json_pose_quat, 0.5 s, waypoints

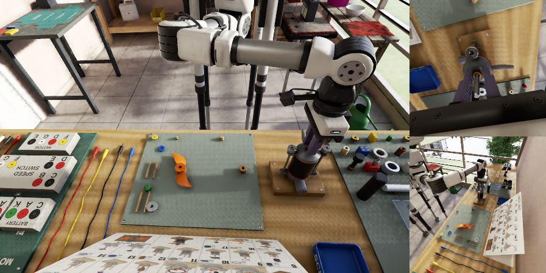R 716 187 161, 0 0 -100, -100 -1 0, 23. Base. Camera 1071 -28 582, -67 -9 -74, -7 100 -6
{"arm": {"position": [0.716, 0.187, 0.161], "rotation": [0.002, -0.712, 0.702, -0.002], "gripper": 0.023}, "base": [0.000, 0.000, 0.000]}

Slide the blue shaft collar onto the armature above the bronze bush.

{"arm": {"position": [0.714, 0.177, 0.229], "rotation": [0.002, -0.712, 0.702, -0.001], "gripper": 0.024}}
